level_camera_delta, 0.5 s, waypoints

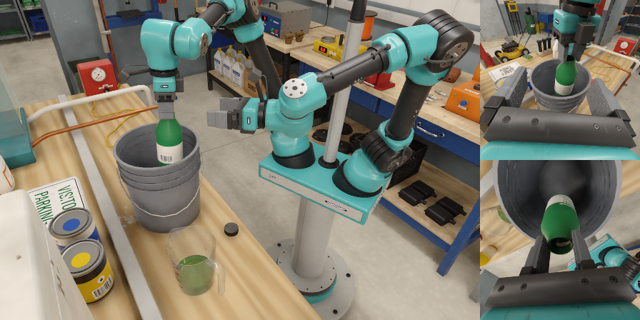R -200 429 795, -6 100 -7, -19 6 98, 37. L -54 395 731, -97 5 23, 24 16 96, 94. Camera 783, 0 60 80, 100 0 0

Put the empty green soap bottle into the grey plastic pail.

R495623494507500493490 L501500500500500500500
